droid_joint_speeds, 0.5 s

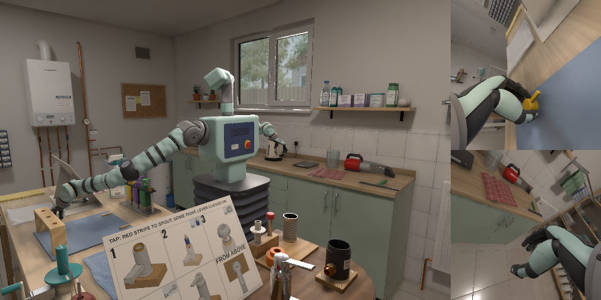R joints 74 22 114 139 -49 -72 7, 31 -561 231, 0 0 -100, -72 -69 0, 40, tips 12 13 104, 18 66 105, 3 66 105. L joints 17 56 -1 39 66 -42 -10, 400 730 24, -8 23 -97, -94 -34 0, 22, tips 13 -22 105, 18 -56 106, 3 -57 105. Torso joints 396. Base. Camera -973 1001 571, 69 -70 -17, -71 -70 -1

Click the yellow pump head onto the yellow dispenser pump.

[0.00, 0.00, 0.00, 0.00, 0.00, 0.00, 0.00, 0.50, 0.000, 0.000, 0.000, 0.000, 0.000, 0.000, 0.000, 0.000, 0.000, -0.06, 0.05, 0.01, 0.13, -0.01, -0.08, 0.12, 0.96, 0.000, -0.012, -0.003, 0.001, 0.010, -0.002, 0.000, 0.006, -0.001, 0.000, 0.000, 0.000, 0.000]
